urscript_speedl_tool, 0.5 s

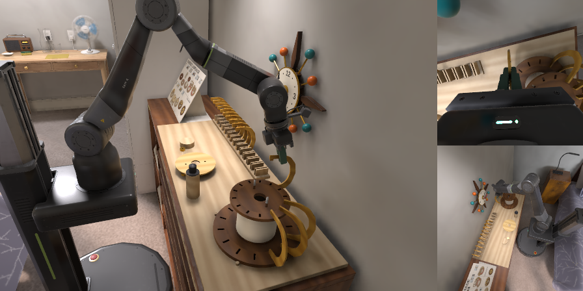R 219 458 731, 28 96 5, 16 0 -99, 5. Base. Camera 655, 2 49 87, 100 -4 0

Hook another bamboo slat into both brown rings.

speedl(in_tool([0.000, 0.210, 0.041, -0.02, 0.01, 0.11]), a=5)
rq_move(255)
set_base([0.000, 0.000, 0.000])
